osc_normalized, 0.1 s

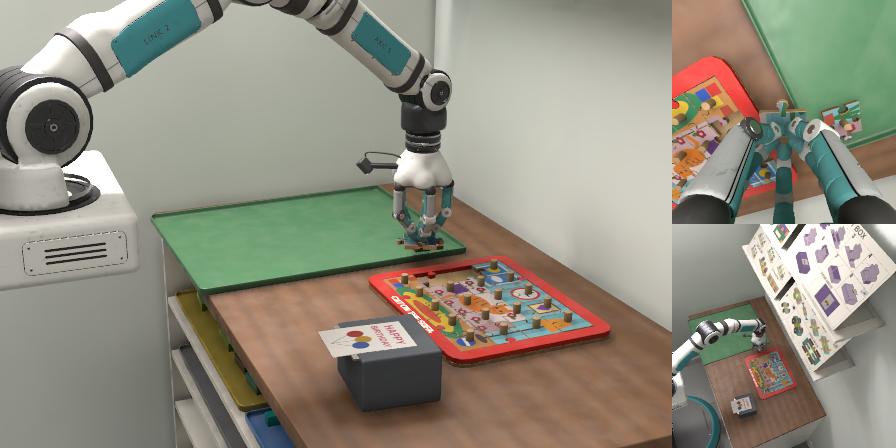R 692 187 827, -1 0 -100, 98 19 0, 6, tips 0 -11 146, 10 -3 146, 7 9 146, -7 9 146, -11 -3 146. Base. Camera -10 -1254 1423, 33 88 -34, 93 -36 0

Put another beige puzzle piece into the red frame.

[0.076, -0.131, -0.010, -0.008, -0.006, 0.148, 0.95, 0.000, 0.000, 0.000, 0.000, 0.000, 0.000, 0.000, 0.000, 0.000, 0.000, 0.000, 0.000, 0.000, 0.000, 0.000, 0.000, 0.000, 0.000]
